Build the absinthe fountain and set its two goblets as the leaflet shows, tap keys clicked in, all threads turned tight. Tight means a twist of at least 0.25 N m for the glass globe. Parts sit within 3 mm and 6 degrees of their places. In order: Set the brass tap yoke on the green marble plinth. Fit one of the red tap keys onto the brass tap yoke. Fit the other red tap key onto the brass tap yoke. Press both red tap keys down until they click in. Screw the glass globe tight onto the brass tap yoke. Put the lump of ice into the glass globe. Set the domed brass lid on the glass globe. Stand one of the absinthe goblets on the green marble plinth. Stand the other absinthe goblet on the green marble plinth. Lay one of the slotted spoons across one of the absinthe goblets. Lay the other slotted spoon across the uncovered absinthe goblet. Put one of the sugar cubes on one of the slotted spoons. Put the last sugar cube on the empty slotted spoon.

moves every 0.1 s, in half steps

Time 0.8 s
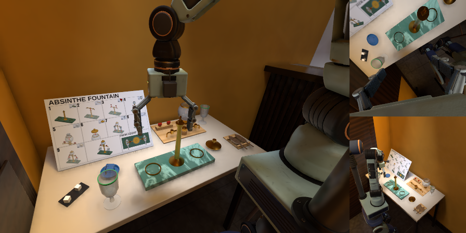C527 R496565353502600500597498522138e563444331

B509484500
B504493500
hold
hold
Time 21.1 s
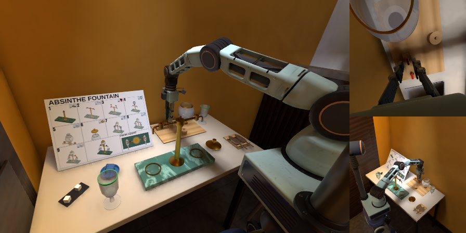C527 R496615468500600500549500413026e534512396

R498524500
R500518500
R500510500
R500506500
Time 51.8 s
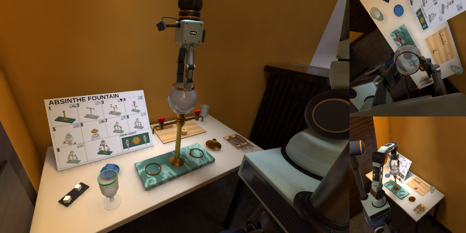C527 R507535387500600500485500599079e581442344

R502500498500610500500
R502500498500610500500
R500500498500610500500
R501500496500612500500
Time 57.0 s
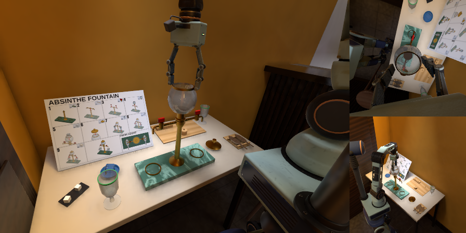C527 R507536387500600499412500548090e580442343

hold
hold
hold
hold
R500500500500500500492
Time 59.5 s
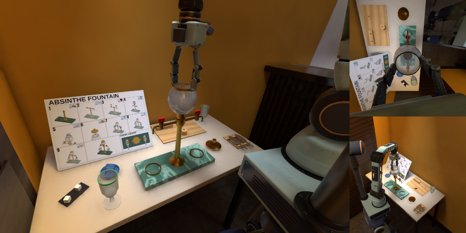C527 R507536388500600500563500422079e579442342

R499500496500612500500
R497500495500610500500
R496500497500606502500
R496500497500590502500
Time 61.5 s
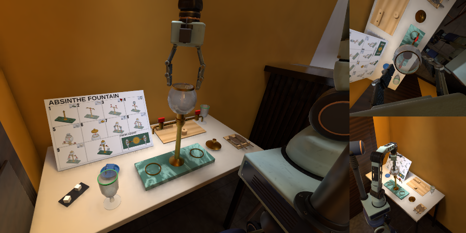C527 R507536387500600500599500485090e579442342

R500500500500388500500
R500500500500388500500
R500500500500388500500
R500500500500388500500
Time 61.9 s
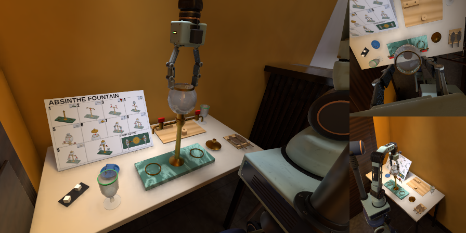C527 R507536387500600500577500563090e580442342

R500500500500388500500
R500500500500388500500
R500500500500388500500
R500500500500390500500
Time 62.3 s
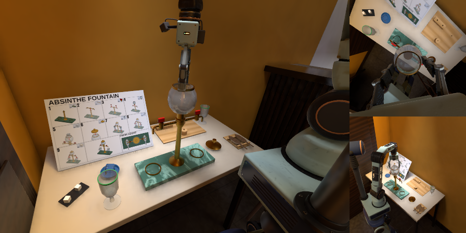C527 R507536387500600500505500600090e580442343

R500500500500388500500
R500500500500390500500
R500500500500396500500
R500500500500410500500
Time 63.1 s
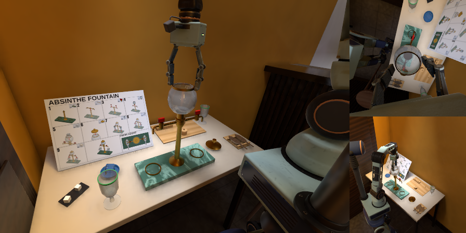C527 R507536387500600499412500547090e580442344

hold
R500500500500500500482
hold
hold
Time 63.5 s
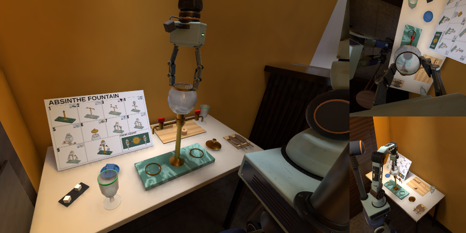C527 R507536387500600499412500548079e580442344

hold
R500500500500508500500
R500500500500534500492
R500500500500562500500
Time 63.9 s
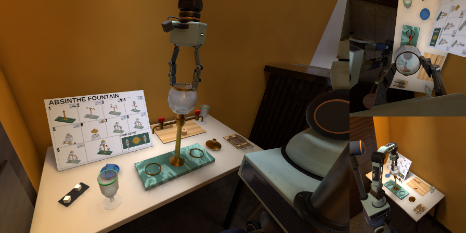C527 R507536387500600500421500562079e580442344

R500500500500588500500
R502500498500604500500
R502500498500608500500
R502500498500612500500
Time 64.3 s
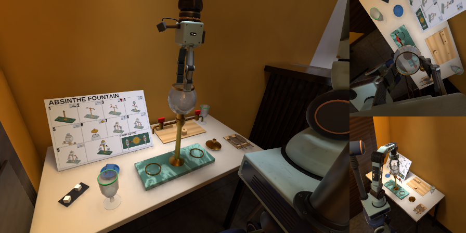C527 R507536387500600500486500599079e580442343

R502500498500612500500
R502500498500610498500
R503500496500610498500
R503500496500612498500
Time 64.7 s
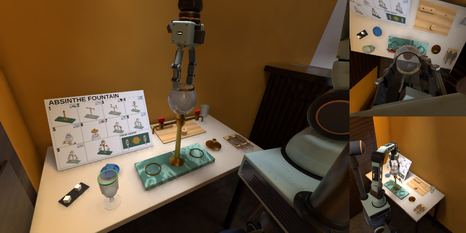C527 R507536388500600500564500577079e580442343

R501500496500610500500
R501500496500612500500
R501500496498612500500
R501500496498610500500
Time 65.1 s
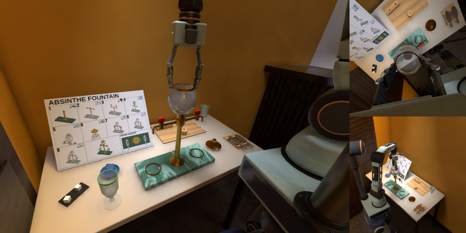C527 R507536388500600500600500504079e579442342

R501500496498610500500
R499500496498610500500
R499500496498612500500
R499500496498612500500
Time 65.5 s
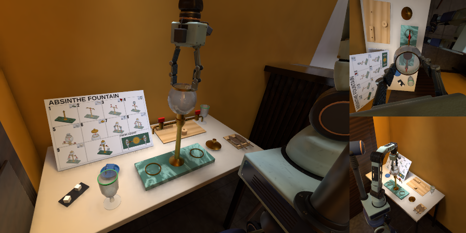C527 R507536388500600500570500429079e579442342

R499500496498610500500
R499500496498612500500
R499500496498610500500
R498500498498604500500
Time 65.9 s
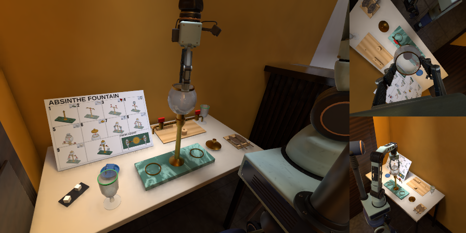C527 R507536387500600500495500400079e579442341

R496500497498590500500
R498500498498566500511
R498500498498534502500
hold
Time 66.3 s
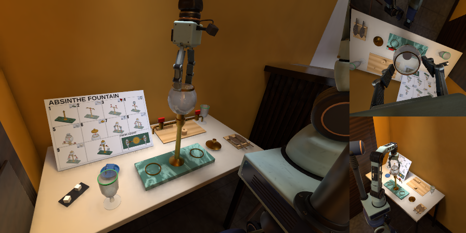C527 R507536387500600499457499410090e579442341

R500500500500500500500
R500500500500490500500
R498500500500466500500
R500500500500440500500
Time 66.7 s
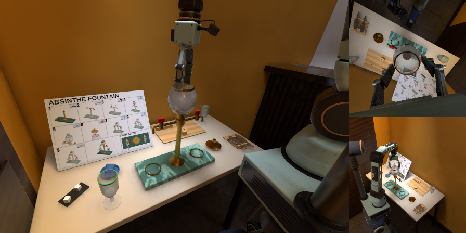C527 R507536387500600499473499404090e579442341

R500502502500414500500
R502500502500398500500
R500500500500390500500
R500500500500390500500
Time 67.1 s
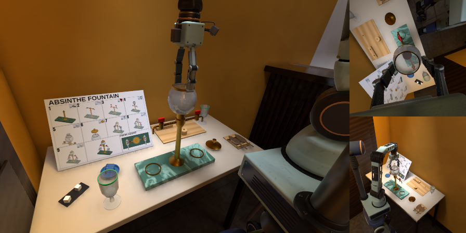C527 R507536387500600499546499411090e579442342

R500500500500390502500
R500500500500388502500
R500500500500390500500
R500500500500390500500
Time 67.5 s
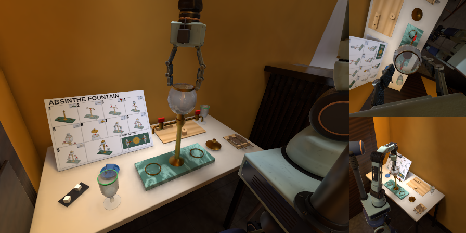C527 R507536387500600499596499473090e579442342

R500500500500392500500
R500500500500390500500
R500500500500392500500
R500500500500390500500
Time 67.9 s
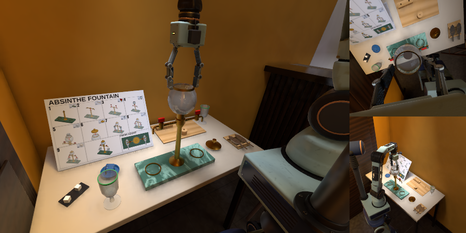C527 R507536387501600500585500552090e579442343

R500500500500390502500
R500500500500390502500
R500500500500390500500
R500500500500390500500
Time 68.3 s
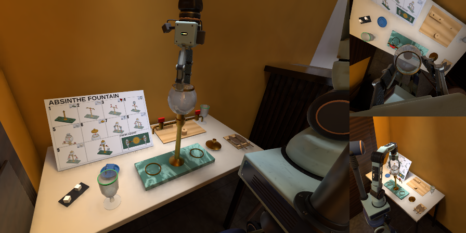C527 R507536387500600499519501598090e580442343

R500500500500390500500
R500500500502390500500
R500500500502390500500
R500500500500390500500
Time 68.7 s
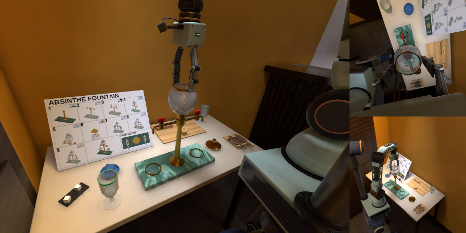C527 R507536387500600500441500581090e580442343

R500500500500390500500
R500500500500396500500
R500500500500412500500
R500500500500436500500
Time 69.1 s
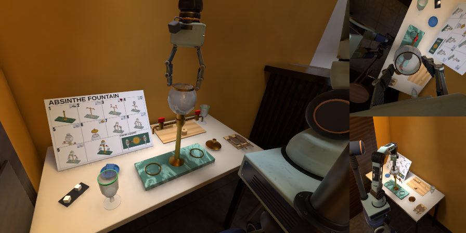C527 R507536387500600500403500524090e580442344

R500500500500466500500
R500500498500490500500
R500500500
hold
R500500500500500500484
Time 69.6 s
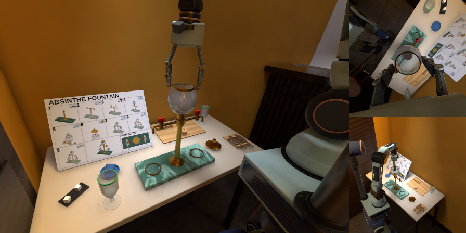C527 R507536387500600500401500515090e580442344

hold
hold
hold
hold
hold
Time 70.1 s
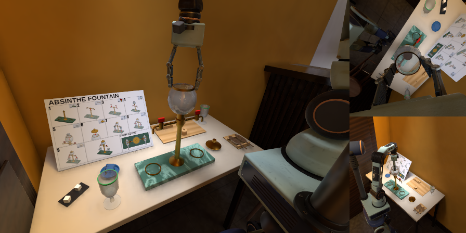C527 R507536387500600500401500514080e581442344

R500500500500508500493
R500500500500532500504
R500500500500560500500
R500500500500586500500
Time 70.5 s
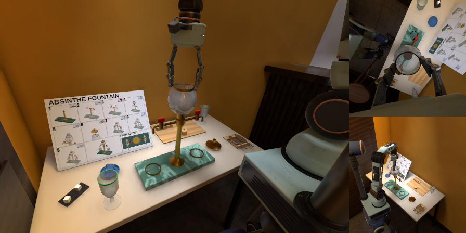C527 R507536387500600500407500537080e580442344

R500500500500602500500
R502500500500606500500
R502500500500608500500
R502500500500610500500
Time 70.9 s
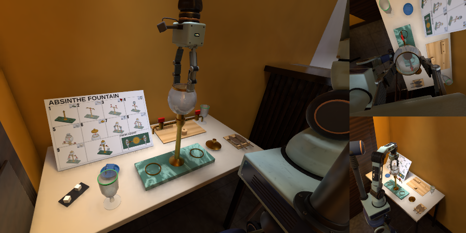C527 R507536387500600500461500592080e580442343

R502500498500606500500
R502500498500608500500
R502500498500608500500
R503500496500608500500
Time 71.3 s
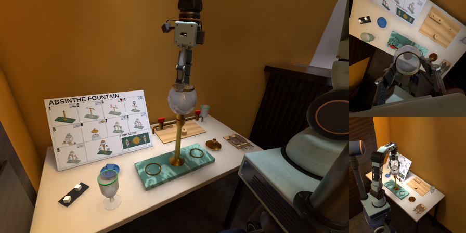C527 R507536388500600500539500592080e580442343

R503500496498608500500
R503500496498608500500
R503500496498608500500
R501500496498608500500
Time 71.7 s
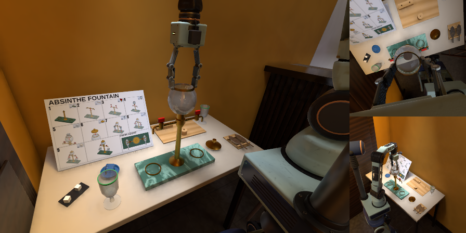C527 R507536388500600500594500535080e579442342

R501500494498608500500
R501500494498608500500
R499500494498608500500
R499500494498608500500
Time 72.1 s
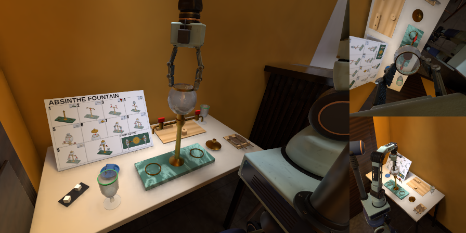C527 R507537388501600500590500456080e579442342

R499500496500602500500
R499500496500586500500
R499500496500572502500
R497500495500562502500
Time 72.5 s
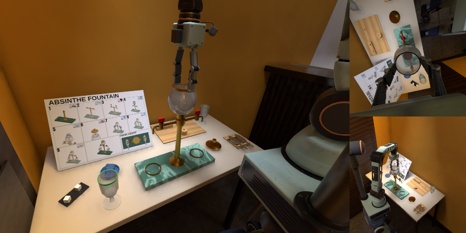C527 R507537388501600500544500410080e579442342

R497500495500554502500
R497500495500550500500
R496500497500548500500
R496500497500542500500
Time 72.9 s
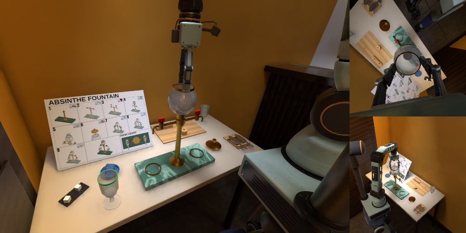C527 R507537387501600500507500400080e579442342

R496500497500534502500
R498500498500522502500
hold
hold
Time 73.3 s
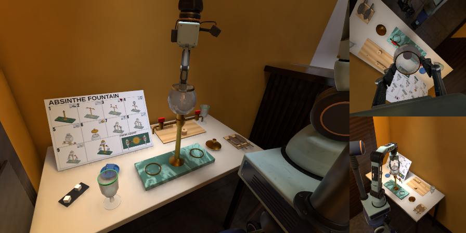C527 R507537387500600500491500400079e579442341

R501500496500502500512
hold
hold
hold
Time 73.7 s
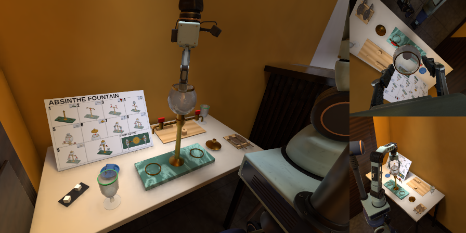C527 R507537387499600500491500400092e579442341

R500500502
hold
hold
R498492500
R494484499500498500497
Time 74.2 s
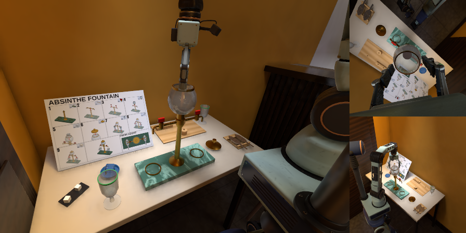C527 R507535387500600500491500400092e579442341

R480476501500490500497
R464474501500482498494
R439486499500474498500
R424506495500466500495
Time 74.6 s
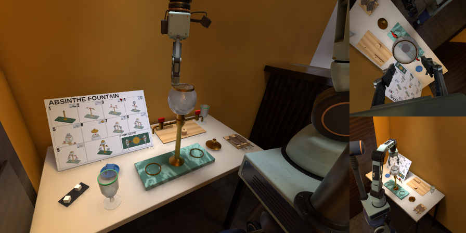C527 R497532387500600500506500400083e574443344

R421534490500462502500
R425558487500460502496
R430576484500458502500
R434586482500458500496
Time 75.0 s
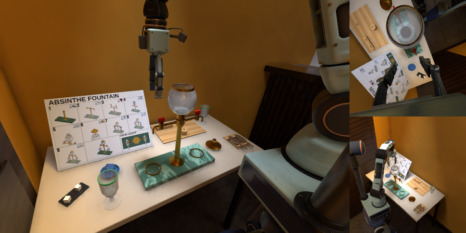C527 R481545384501600499536499407074e561449352

R438588483500458502500
R438590483500456502495
R440588485502454502500
R440590485502450502497
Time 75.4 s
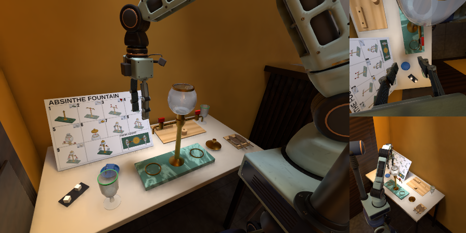C527 R468564380501600499565499424065e548458359

R442588485502450502500
R443590486500450502500
R443590486500450502500
R443592486502450502500
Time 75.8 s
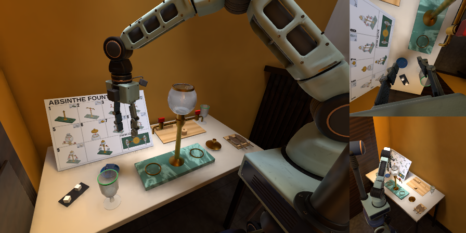C527 R456584377501600499589499454064e534471364

R443592486502448500500
R442590485502448500500
R443588486500450502500
R447584486500454502500
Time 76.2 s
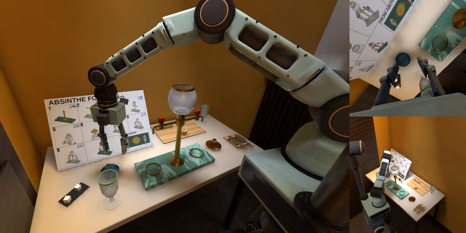C527 R444603373501600500599499490064e521489365

R457574488500462502500
R469560491502472502500
R482538495502484502500
R492520499
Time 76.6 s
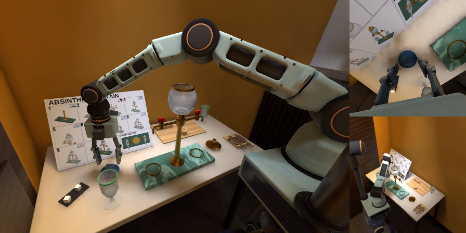C527 R438615371501600500600499508064e515502365

R498508502
R500502500500500502500
hold
hold
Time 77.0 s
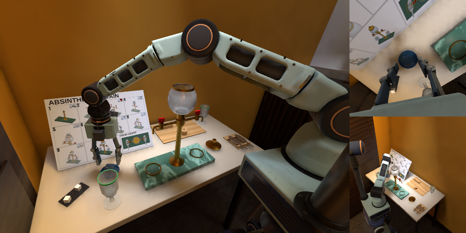C527 R438615371500600500600500508064e515503365

hold
R500504500500500500497
R501508496
R501516494500500500491
R501520494500498500491
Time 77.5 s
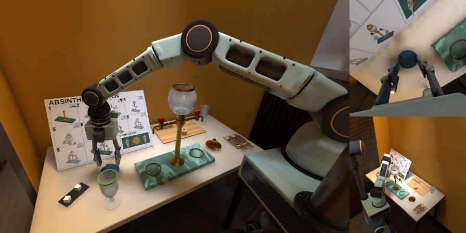C527 R438617371500600500600500508056e514503364

R500518498
R498512500
R500506500
hold
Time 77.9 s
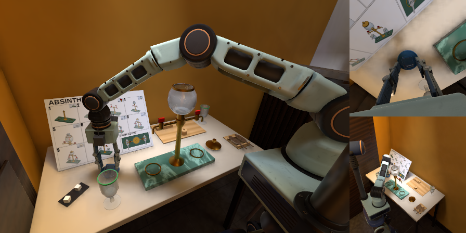C527 R438620371500600500600500509052e514505364

hold
R500500500500500500470
hold
hold
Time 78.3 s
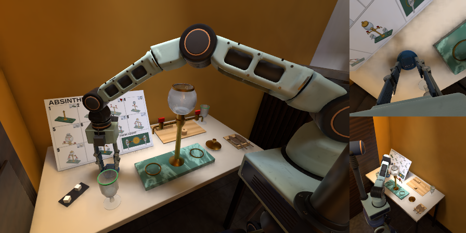C527 R438620370500600500600500509042e514505364

hold
hold
hold
hold
hold
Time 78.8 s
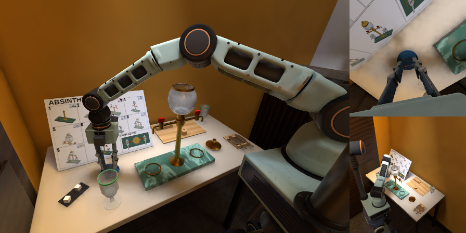C527 R438620370500600500600500509033e514505364

R500492500
R500482500e507490507
R504464501
R511448506500498500500
